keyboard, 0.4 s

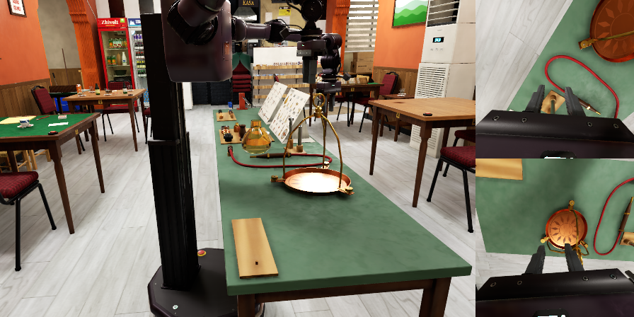R 232 88 1102, -1 100 -1, -24 0 97, 36. L 395 250 1458, 0 100 0, -82 -1 -57, 37. Base. Camera 492, -1 31 95, 100 3 0

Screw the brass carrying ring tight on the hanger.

esc
